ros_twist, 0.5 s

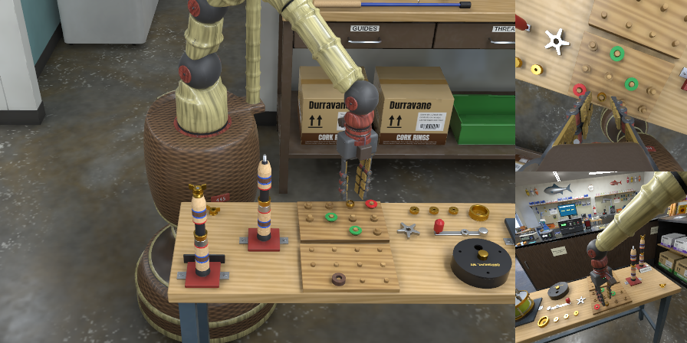R 566 256 68, 1 0 -100, 3 -100 0, 37. Base. Camera 1798 -462 1153, -76 28 -59, 34 94 0

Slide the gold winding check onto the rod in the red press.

twist: {linear: {x: -0.003, y: -0.003, z: -0.029}, angular: {x: 0.00, y: 0.00, z: 0.00}}
gripper: {position: 0.037}
cmd_vel: {linear: {x: 0.000, y: 0.000}, angular: {z: 0.000}}
